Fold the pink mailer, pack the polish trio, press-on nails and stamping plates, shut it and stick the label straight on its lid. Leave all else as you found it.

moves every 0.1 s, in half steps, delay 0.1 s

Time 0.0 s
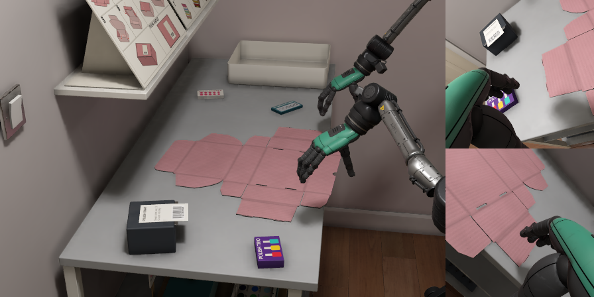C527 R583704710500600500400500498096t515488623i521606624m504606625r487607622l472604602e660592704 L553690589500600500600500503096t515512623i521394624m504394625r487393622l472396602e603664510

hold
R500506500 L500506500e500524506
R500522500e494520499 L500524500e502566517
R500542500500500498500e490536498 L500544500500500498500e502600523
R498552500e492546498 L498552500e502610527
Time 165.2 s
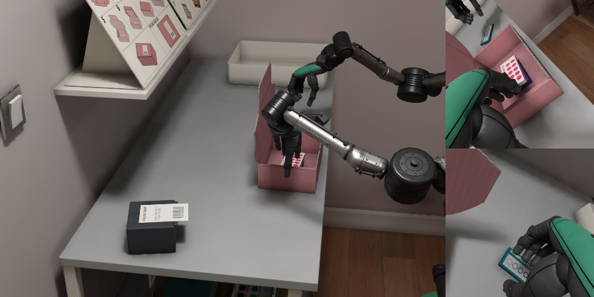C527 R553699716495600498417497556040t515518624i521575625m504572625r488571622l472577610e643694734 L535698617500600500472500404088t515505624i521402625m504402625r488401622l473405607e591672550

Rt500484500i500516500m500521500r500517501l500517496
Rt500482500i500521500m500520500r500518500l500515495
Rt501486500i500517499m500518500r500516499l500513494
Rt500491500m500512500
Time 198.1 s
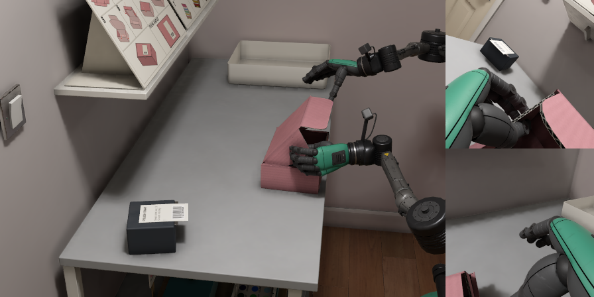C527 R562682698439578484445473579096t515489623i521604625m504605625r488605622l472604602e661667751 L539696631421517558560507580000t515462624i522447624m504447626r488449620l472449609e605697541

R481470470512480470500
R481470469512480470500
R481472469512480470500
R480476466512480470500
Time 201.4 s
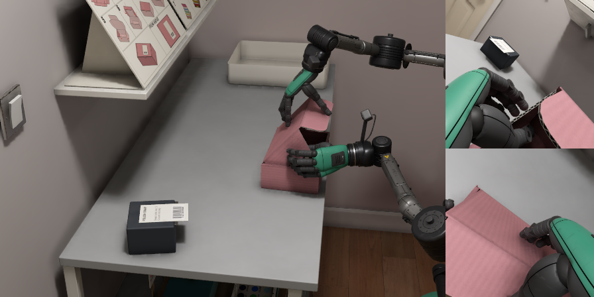C527 R550686658535593491410536523096t515488623i521604625m504606625r488605622l472604602e614659713 L539697631421518559561507579024t515473624i522434625m504434625r488437620l472433609e609703542

Ri500501500 L504500499e514518501
Rt501501500 L513506497498502501500e522520495
L524508494495506503500e528520486
L536514488494508500500
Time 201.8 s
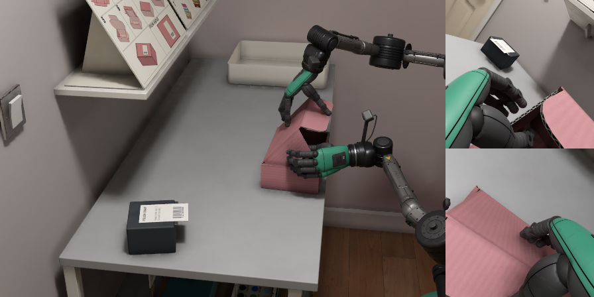C527 R550686658535593491410536523096t515488623i521605624m504606625r488605622l472604602e614659713 L540698631421518559561508579030t515475624i521431625m504431625r488431621l472429609e612706542

L541514485492508500500
L533504475488506499500
L517490463483502494500
L497470446476500488500
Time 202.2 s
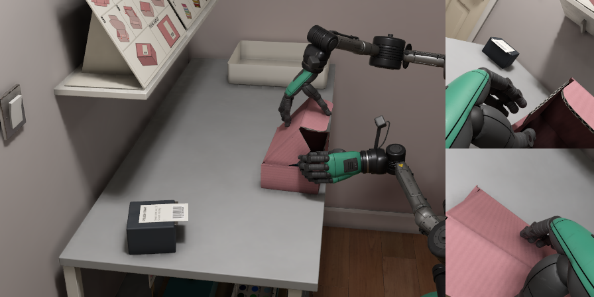C527 R550686658535593491410536523096t515488623i521605624m504606625r488605622l472604602e614659713 L548700627425522562565513575030t515476624i521431625m504431625r488430621l472428609e617707535

Rt500502500m500499500 L482456438475498484500e493446455
L482460446477496486500e490450465
L487470462482496489500
L493484480491498494500
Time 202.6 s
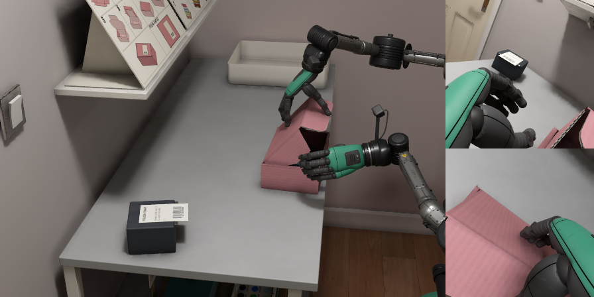C527 R550686658535593491410536523096t515489623i521605624m504606625r488605622l472604602e614659713 L546693615427539556566519573030t515475624i521431625m504431625r488430621l472428609e616697526

R502500500t500502500
Rt500503500m501499501
Rt500504501
hold
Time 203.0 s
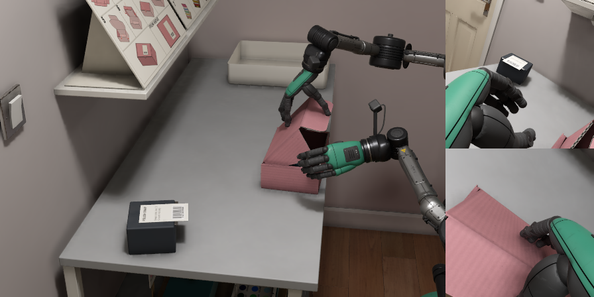C527 R550686658535593491410536523096t516491623i521606624m504606625r488605622l472604602e614659713 L545692612428544554566520573030t515475624i521431625m504431625r488430621l472428609e616695525

Ri500499500
Rm500498500
Rm500497500
hold
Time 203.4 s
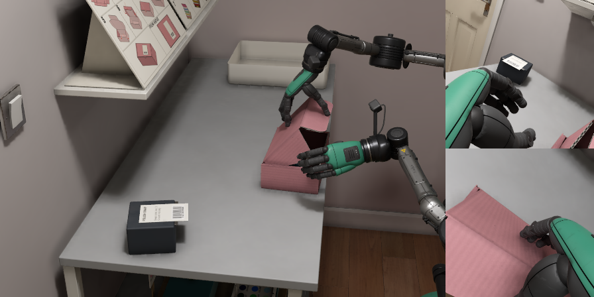C527 R550686658535593491410536523096t516492623i521605624m504606625r488605622l472604602e614659713 L545692612428544554566520573030t515475624i521431625m504431625r488430621l472428609e616695525

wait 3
Rm499498501
hold
hold
Ri500498500
Ri500499500
Rm500497500
Ri500498501
hold
Ri500499501
Ri500501500
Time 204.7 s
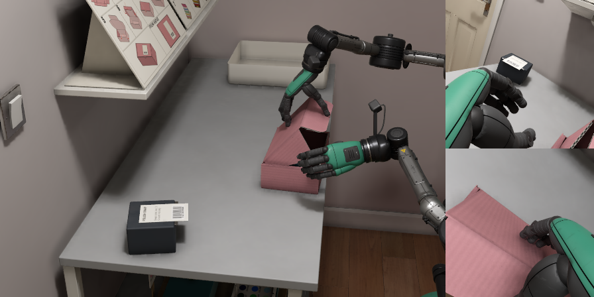C527 R550686658535593491410536523096t516492623i521604624m504605625r488605622l472604602e614659713 L545692612428544554566520573030t515475624i521431625m504431625r488430621l472428609e616695525

Ri500499500
Ri500498500
hold
Ri500497501
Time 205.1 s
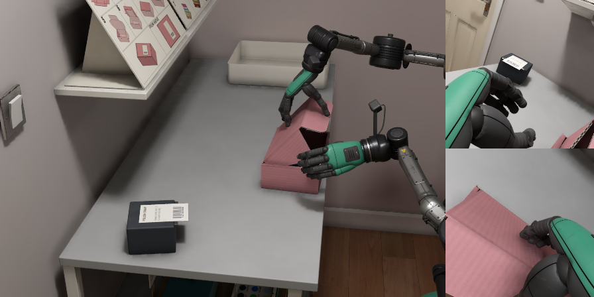C527 R550686658535593491410536523096t516492623i521604624m504605625r488605622l472604602e614659713 L545692612428544554566520573030t515475624i521431625m504431625r488430621l472428609e616695525

Ri500495502
Ri500494502m501498501
Ri500494502
Ri500494501
hold
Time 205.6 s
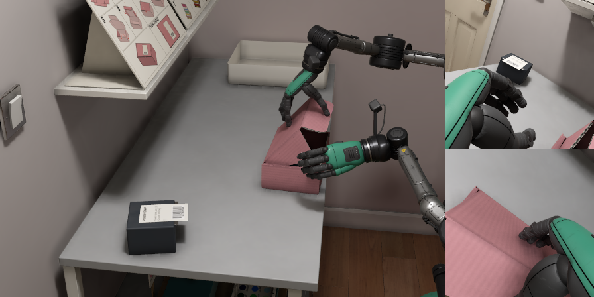C527 R550686658535593491410536523095t516492623i521601625m504604626r488605622l472604602e614659713 L545692612428544554566520573030t515475624i521431625m504431625r488430621l472428609e616695525

Rm500501500
Ri500496501
Ri499494501m499502499
Rt500501500i499494502
hold
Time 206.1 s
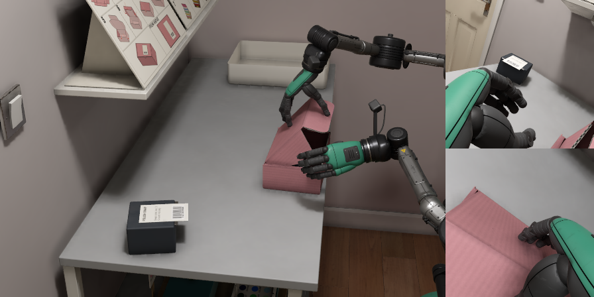C527 R550686658535593491410536523094t515492623i521599626m504604626r488605622l472604602e614659713 L545692612428544554566520573030t515475624i521431625m504431625r488430621l472428609e616695525

Ri500496501
Ri500497500
Ri500498500
Ri501500500
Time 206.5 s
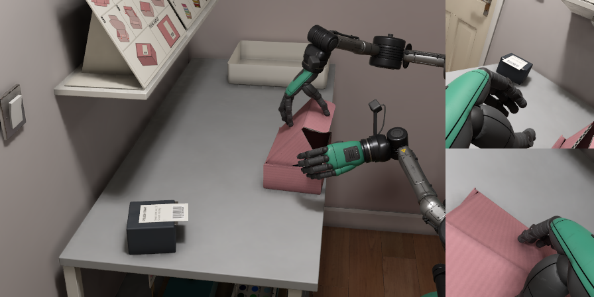C527 R550686658535593491410536523093t516492623i520596627m504605625r488605622l472604602e614659713 L545692612428544554566520573030t515475624i521431625m504431625r488430621l472428609e616695525

hold
hold
Ri500499500
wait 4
Ri500498500
hold
hold
Ri500496501
hold
Ri500495501
Ri500496501
hold
hold
Ri500497500
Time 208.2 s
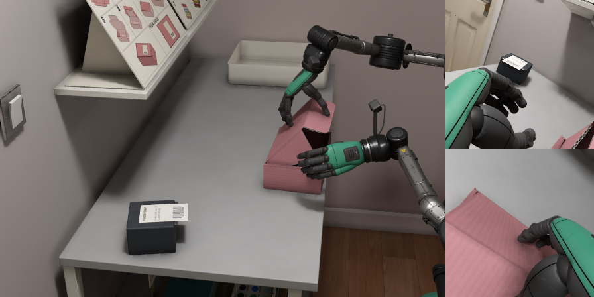C527 R550686658535593491410536523093t516492623i521596627m504605625r488605622l472604602e614659713 L545692612428544554566520573030t515475624i521431625m504431625r488430621l472428609e616695525

Ri500498500
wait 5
Ri499497501
hold
hold
hold
R502506499502500507500t499507503i500496501m500497500r500498500l500498501 L487500493492500500500
R506512500503500513500t499506501i501495499m500491500r500492500l501494503 L471500485485498501500
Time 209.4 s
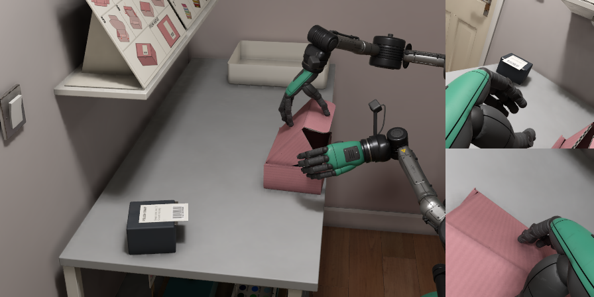C527 R550686658535593491410536523093t515492623i520595627m504605625r488605622l472604602e614659713 L545692612428544554566520573030t515475624i521431625m504431625r488430621l472428609e616695525

R511520499505500520500t500503501i501494499m500488500r500489500l501492504 L454502476477498501500
R511524499506500524500t500499499i501507498m500488500r500489500e516510529 L444504470469498501500
R509522498505500522500t500498500m500488500r500489500l500496502e516508527 L436504466465498502500
R504516499504500517500t500509502i500498500m500499500r500495500l500494503 L434502465465496502500
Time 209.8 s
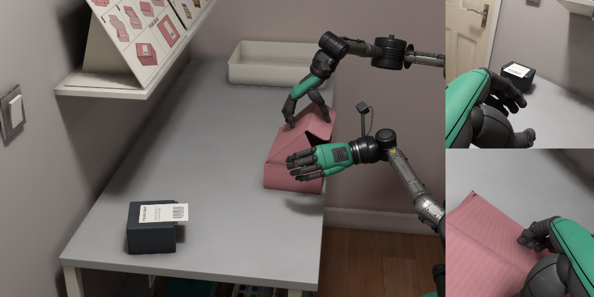C527 R551690657522597494406523524085t515493624i521593626m504593625r488595622l473597606e617661717 L536693607427551545565532569030t515475624i521431625m504431625r488430621l472428609e614692524

R502512500505500514500t500512502m500502500l500495502 L436504468465496500500
R500510500503500513500t500513502m500504500 L436504468465498500500e483482504
R498508501501500513500t500508501i500497500m500501500 L436504468467498502500e482482506
R496508501501500511500i500497500r500499500 L436506468467498502500e484486508
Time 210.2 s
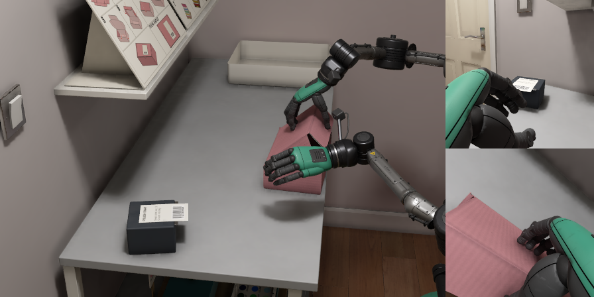C527 R551692657510599497404511525079t515499625i521592626m504593625r488589622l473591608e619662720 L522694599426561528563550559030t515475624i521431625m504431625r488430621l472428609e611688525

R496508501504500509500i500497500m500498500l500499500 L436506468465498502500
R498508501504500509500t500505500 L434504465465496502500
R498506501502500509500r500499500 L436504468467496502500
R497508503502500509500t500506500m500499500r500499500l500499501 L439506471467498500500
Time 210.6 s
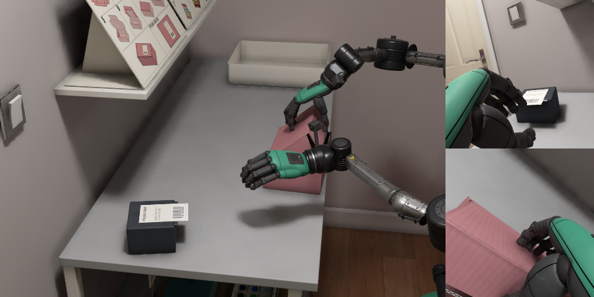C527 R550694657503600499403503525076t515500625i521589626m504592625r488589622l473590609e619663722 L507695591425565510562564546030t515475624i521431625m504431625r488430621l472428609e608686528

R498508501502500509500i500498500m500498500r500498500 L450506475473498502500
Rt500506500r500498500l500498501 L465504483481498501500
R498502501i500497500m500498500r500498500l500498500 L482502491
Rt501506500i500497500m500498500r500498500l500497500
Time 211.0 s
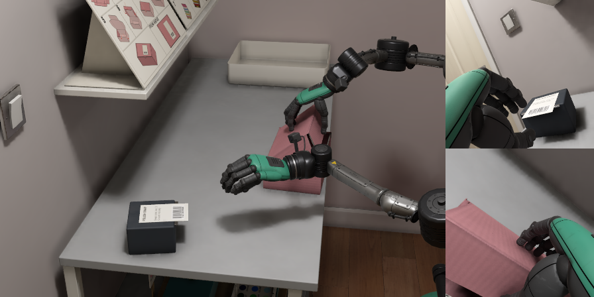C527 R550695657498600500403498525072t515502625i521589626m504590625r488587622l473589609e620664723 L496696585424565495561573533030t515475624i521431625m504431625r488430621l472428609e604685531

Rt501506500i500496500m500498500r500498500 L500500500500500500500
Rt501507500m500498500r500498500l500499500
Rt500508500i500496500m500497500r500497500l500499500 L498500500498500500500
R500504500501500504500i500496500l500498500 L487500493492500500500
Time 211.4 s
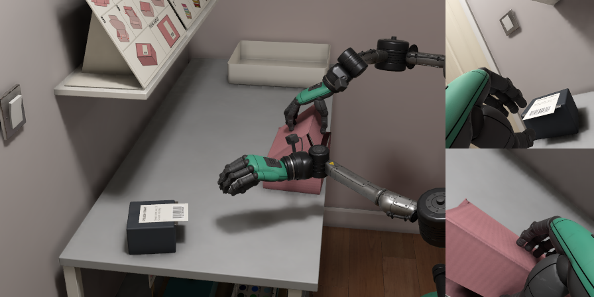C527 R550695658498600500403498525071t515502624i521588625m504589625r488585622l473586609e620664723 L496696585424565495561573532030t515475624i521431625m504431625r488430621l472428609e604685531

R502506500502500507500r500499500 L473502485485498501500e489490510
R504508499502500509500i500496500 L456504479477498501500
R504512499501502511500t500507501i500494500m500496500l500498500 L447504474473498502500
R504514499503502511500 L458504479477498501500
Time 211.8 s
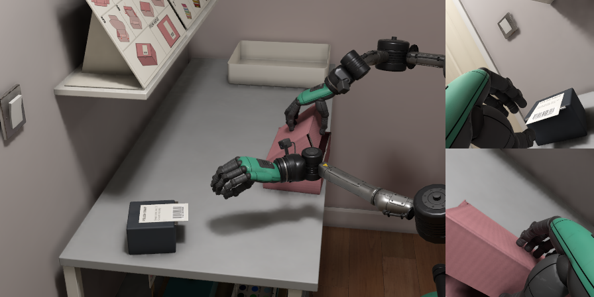C527 R550695658493600502403493524068t515505624i521587625m504588625r488584622l473584609e621665724 L490697582424564487560576525030t515475624i521431625m504431625r488430621l472428609e602684533

R506516500503500511500t501508500 L474504487485500501500
R509518498503500513500 L489500495
R509520498504500517500
R509524498505500520500e508508508 L500500500
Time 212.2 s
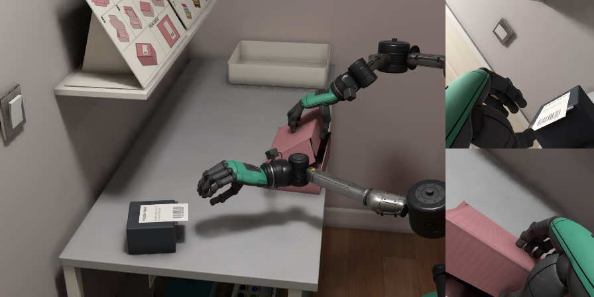C527 R551698657484599504405483525064t515506624i521585625m504586625r488584622l473582609e622666725 L483697578424562479560579516030t515475624i521431625m504431625r488430621l472428609e600683536

R509526498505500522500
R509524498503500519500t500505500i500496500m500497500r500499500
R507520498503500513500
hold
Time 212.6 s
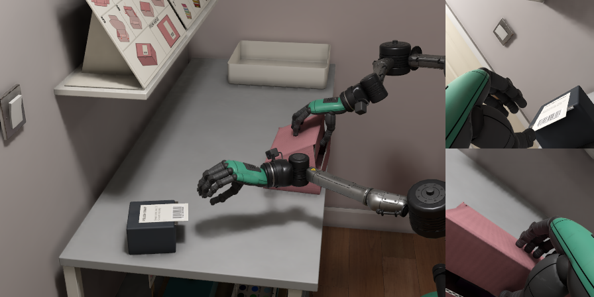C527 R552701657468595508408467523062t515508624i521584625m504585625r488584622l473582609e624669727 L484697578424562480560579516030t515475624i521431625m504431625r488430621l472428609e600683536

Rt501504500
R500506500500500500500
hold
hold
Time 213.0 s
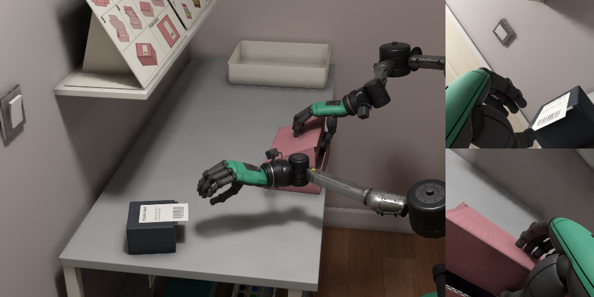C527 R552702657465593509410464523062t515507624i521584625m504585625r488583622l473582609e624669727 L483697578424562480560579516030t515475624i521431625m504431625r488430621l472428609e600683537

R500504500499500496500t501504500i500497500m500498500
R504504499498500491500t500501500i500499500m500499500
R507506498497500487500t500499500i500501500m500501500r500501500
R509506498498500485500t500499500i500501500r500502500l500502500
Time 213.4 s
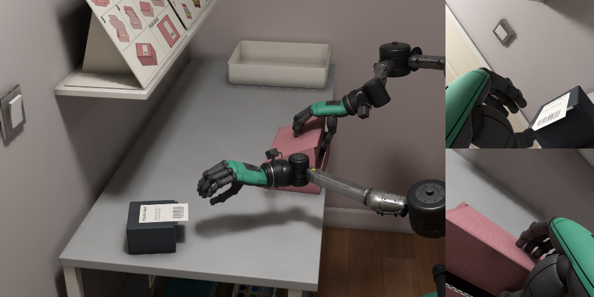C527 R553702657467594508409466523064t515507624i521585625m504586625r488583622l473582609e624669727 L483697578424562480560579516030t515475624i521431625m504431625r488430621l472428609e600683536

R511506497496500483500t500499500i500501500m500501500r500502500l500503500
R511506497496500483500i500501500m500501500r500502500
R513506497496498483500t500497500i500504500m500503500r500507500l501504500
R513506497496498483500t500491500i500510500m500508500r500514500l500510497
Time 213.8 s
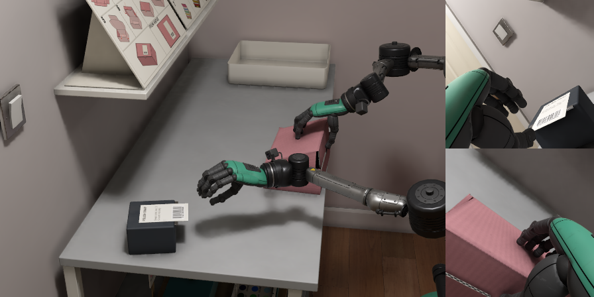C527 R555703656477597506406476524072t515504624i521589625m504591625r488586622l472585609e624669726 L483697578424562480560579516030t515475624i521431625m504431625r488430621l472428609e600683536

R511510499496500484500i500510500m501508500l500510497
R509514498497500487500i500508500m501506500r500507499l500508497
R507524498e500502500
R504528499498500493500l500503499
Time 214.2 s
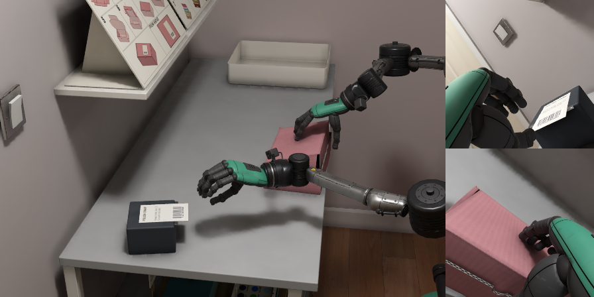C527 R557704656486599503404486524092t515495624i521602625m504602625r488599622l473595607e624669726 L484697578424562480560579516030t515475624i521431625m504431625r488430621l472428609e600683536

R502528499i500499500m500498501
R502524499499500496500i500497500r500499500l499502499
R502504500i500496500m500497501
R502482500m501496501
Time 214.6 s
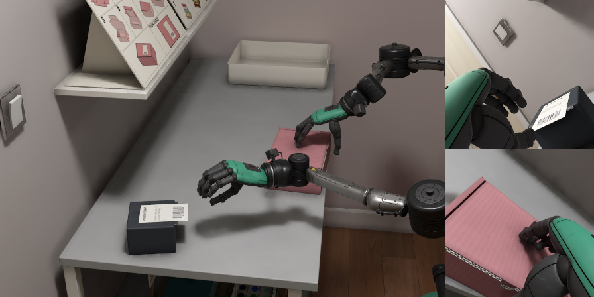C527 R558709655488599503404488524092t515494624i521601625m504603625r488599621l472598605e624670726 L483697578424562480560579516030t515475624i521431625m504431625r488430621l472428609e600683536

R502458500l500502499
R502444500m500498500
R502450499
R500464500e496478499
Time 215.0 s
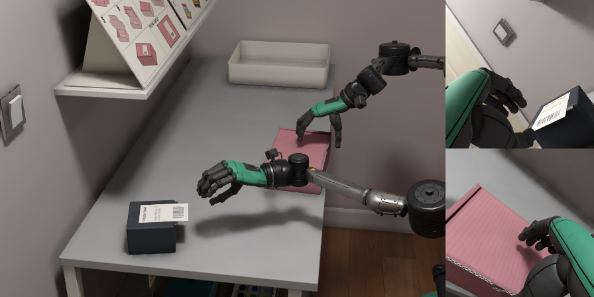C527 R558702656489599503403489524089t515495624i521598625m505599626r488599621l473597606e623668726 L483697578424562480560579516030t515475624i521431625m504431625r488430621l472428609e600683536

R500482500 L500500500
hold
hold
hold
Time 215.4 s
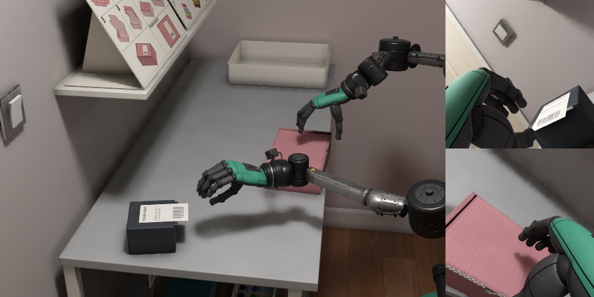C527 R558697656489599503403489524089t515494624i521598625m504598626r488599621l473597606e623665726 L483697578424562480560579516030t515475624i521431625m504431625r488430621l472428609e600683536

R498498508500494500500t500507500i500493500m500495500r500493500l500495502 L494510500499500506500
R495496519500486502500t500512500i500488500m500489500r500488500l500489503 L485524501497500512500
R492496533499478504500t500513500i500487500m500488500r500487500l500488503 L475538500494500517500
R489496543501470504500t500512500i500487500m500488500r500487500l499488501 L469542499495500519500
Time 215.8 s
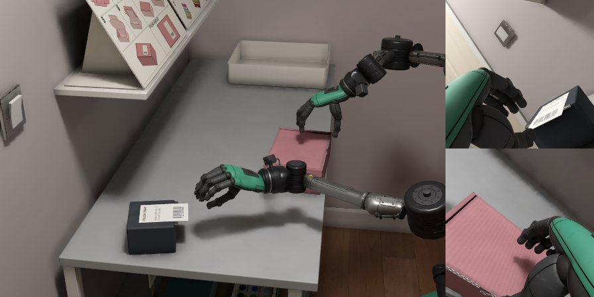C527 R558696658488599502402488517072t515503624i521589625m504591626r488590621l473587610e625665728 L481701578421557479555582515030t515475624i521431625m504431625r488430621l472428609e600685538

R488494547500468506500t500512500i500487500m500488500r500488500l499494499 L469538501496500517500
R488492547499468506500t500511500i500488500m500488500r500488500 L469526499497500514500
R488492547499466506500t500510500i500490500m500488500r500490500l500495499 L471514499
R488494547500466506500t500509500i500495500m500494500r500495500l500497500 L474502498500500502500
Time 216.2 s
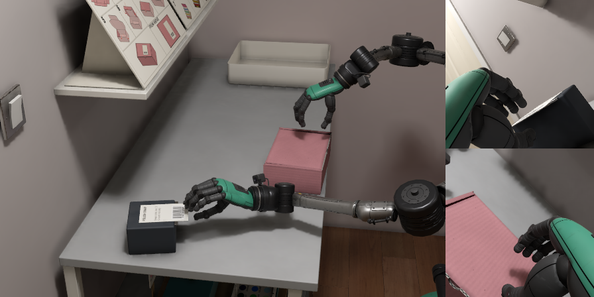C527 R555695668485599498401485493043t515517624i521574625m504576626r488575621l473578610e635666738 L474708578415547477546588512030t515475624i521431625m504431625r488430621l472428609e598689547

R488494547500468506500t500503500i500497500m500495500r500496500l500496500 L478498499
R489494545501470504500t500503500l500497500 L484498498
R491494537499476504500t501502500i500498500r500499500
R493494527499482504500t501511498i500493499m500496499 L498498500
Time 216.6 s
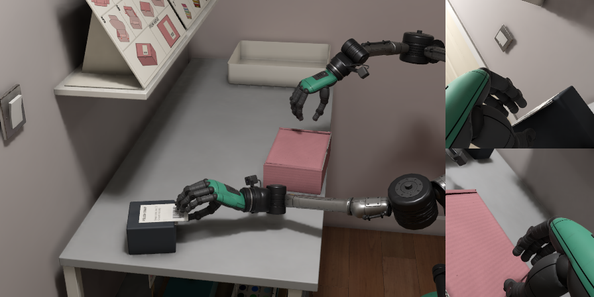C527 R552694677482598494406481471032t515523624i521570625m504569626r488570621l473573610e645666744 L469708578415547477545588512030t515475624i521431625m504431625r488430621l472428609e596689553

Rt500502500i500499500m500499500
R499500504t500499500i500502500m500501500
hold
hold
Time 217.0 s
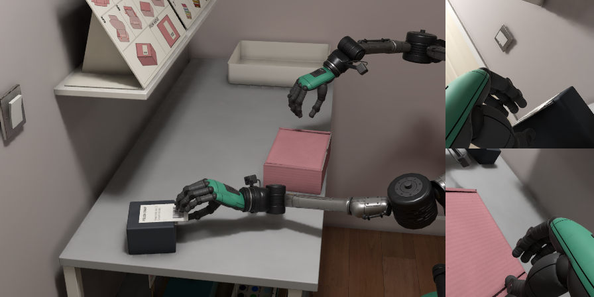C527 R551693680481598493408479465027t515526624i521568625m504569625r488570621l473572610e648666746 L469707578415547477545588512030t515475624i521431625m504431625r488430621l472428609e595689553

R501500504502492499500 Lt500498500i500502500m500503500r500502500l500503500
R500500510503484497500e503492503 Lt500496500i500504500m500505500r500505500l500506500
R498500518503476495500 Lm500505500e498492500
R497498522506470493500 Lt499496500i500504500m500505500r500505500l501505500
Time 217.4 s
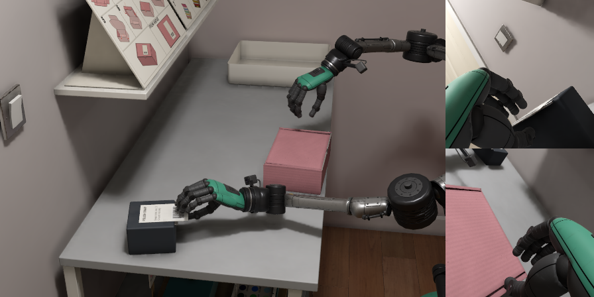C527 R551694682483598493411481458030t515525624i521570625m504570625r488570621l473572610e648665746 L469708578415547477545588512025t516473624i521433625m504434626r488434621l472432609e595689553

R496498524506466493500 Lt499497500i500504500m500505500r500505500l501505500
R496500526506466493500 Lt500497500i500504500m500505499r500505500l500505500
R494500525506466493500 L498498500t500497500i500504500m500506499r500505500l500504500
R494498525506464493500 L498496500t500496500i500504500m500505500r500505500l500504500
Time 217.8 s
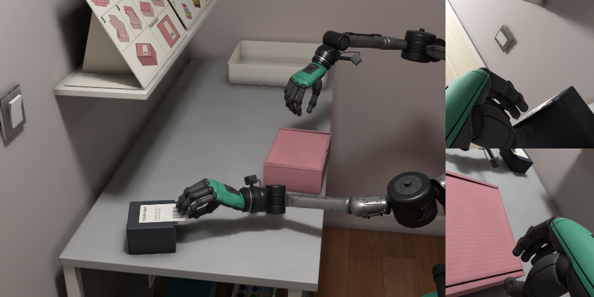C527 R551694687490599493423488437030t515525624i521570625m504570625r488570621l473572610e646665745 L469708578415547477545588512016t515469624i521438625m504440625r488440621l472438609e595688553

R496498524506464493500 Lt500496500i500504500m500504500r500505500l500505500
R496500524505466495500 L500496500t500496500i500504500m500504500r500505500
R498500518505474495500 Lt500496500i500504500m500505500r500505500l500505500
R499500512503482497500 L500496498t500496500i500505500r500504500l500504500
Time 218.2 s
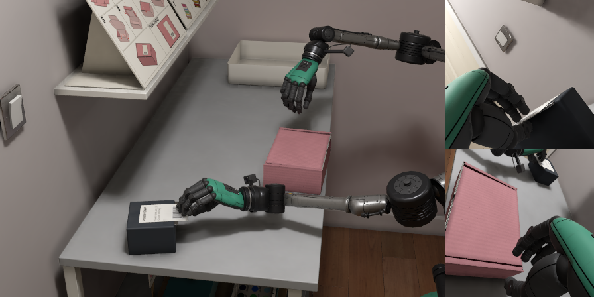C527 R550693692495600495442493419030t515525624i521570625m504570625r488570621l473572610e641666742 L469707578415547477545588512006t515465624i521443625m504446625r487446622l472444609e595687553

R498498508502490499500 Lt500496500i500505500m500503500
Lt500497500i500505500m500499500
Lt501491497i500504498m500503498r500504500l500503500
Lt502481492i499508495m500507496
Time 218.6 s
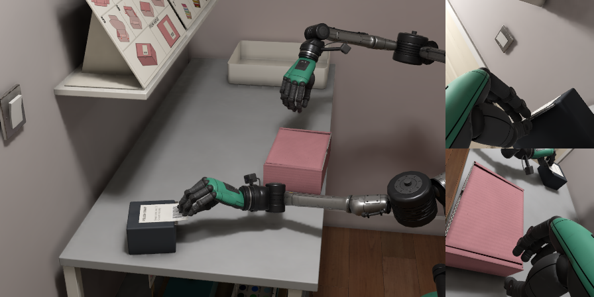C527 R550693693497600496447495415030t515525624i521570625m504570625r488570621l473572610e639665741 L469706578415547477545588512001t515463625i521447626m504447626r487448622l472447609e595687553

R500500500500498500500 Lt503473487i499512493m500510495r501504498
R501500504500492500500 L498494500i499511495m500509496r501506497
R500500508502484499500 L498488500m501509496
R499498512505474497500 L496478499t503476489r501505497
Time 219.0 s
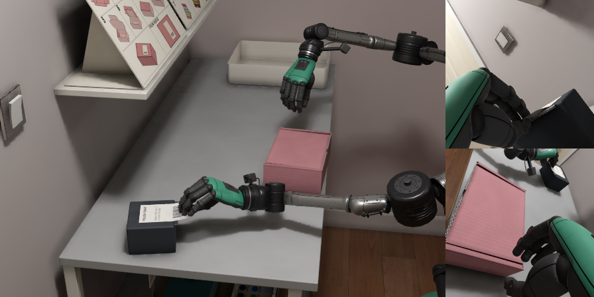C527 R550694694497600496450495413030t515525624i521570625m504570625r488570621l473572610e639666741 L469706578415547477545588512000t515459623i520449624m503449625r487450622l472450609e595687553

R500498516505468497500 L496470499i500512495r501504498
R500498516505468497500 L496460501
R501500515504474499500 L498452501t501478490i500513494r500501500
R500498508502484499500 L506446501
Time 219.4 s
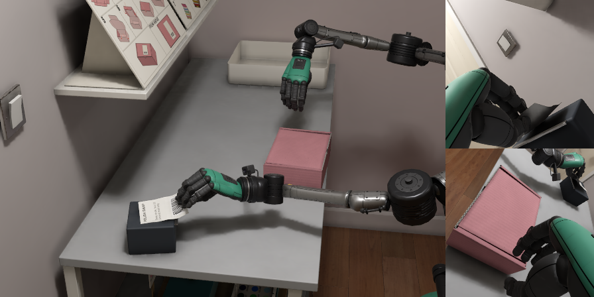C527 R549693697500600499471499404030t515525624i521570625m504570625r488570621l473572610e633665737 L468699578415547477545588512000t517458623i521448625m504450625r488454620l472450609e594685552

R501498502502494499500 L516444502
R500500500502498500500 L527446507
L537452517500502500500e509484465
L546470538498506500500
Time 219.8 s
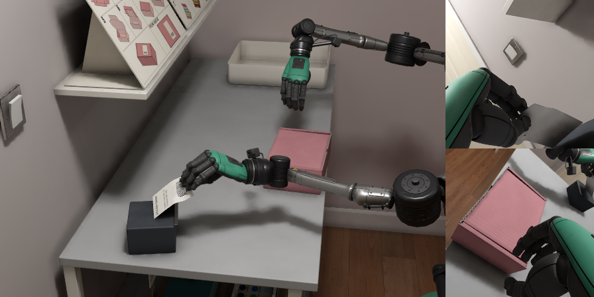C527 R549693698500600500476500403030t515525624i521570625m504570625r488570621l473572610e632664735 L472687579415547477545588512000t517458623i522448625m504449625r488454620l472450609e595682546

R502498500 L554484555498508500500
L561496562498508500500
L562494565498508501500
L562496565496508499500e503504495
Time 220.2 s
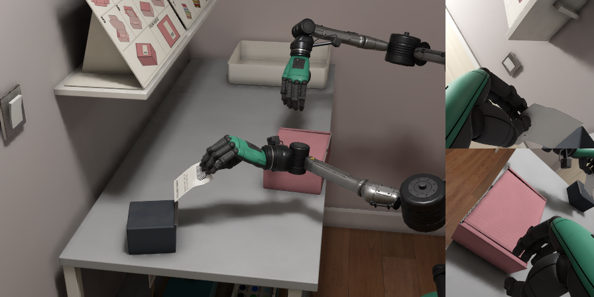C527 R550693698500600500476500403030t515525624i521570625m504570625r488570621l473572610e632664735 L484684591414547481546588508000t517458623i522448625m504449625r488454620l472450609e598682541

L562496567496508499500e500502498
Re501494502 L562496567498508500500t500479490r500501500e499504504
R500500500 L562496567498508500500e500508508
L562496567498508500500e497508512
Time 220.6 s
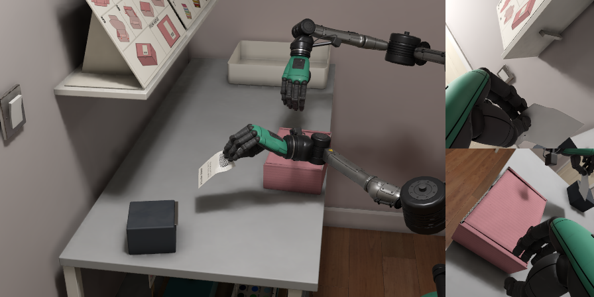C527 R550693698500600500476500403030t515525624i521570625m504570625r488570621l473572610e632664736 L498683605413547485547588504000t517458623i522448625m504449625r488454620l472450609e598683540

L564498567498508500500e496508516
L562498565498508500500e496510517
L562494565498508500500e495508521
L562496567496508499500e494510525
